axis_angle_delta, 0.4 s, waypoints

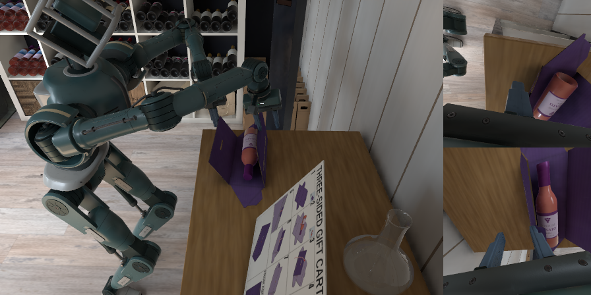R 604 36 171, 25 10 -96, -97 -3 -26, 46. L 412 156 73, 25 -20 -95, 97 8 24, 0. Base. Camera 608 -882 834, -13 76 -64, 99 16 -1

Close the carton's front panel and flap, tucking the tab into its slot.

right position: 0.0 0.0 0.0; rotation: 0.18 -0.53 0.83 0.1; gripper: 4.6
left position: 5.2 0.0 0.4; rotation: 0.05 -0.98 0.18 13.1; gripper: 0.4
base: 0.0 0.0 0.0
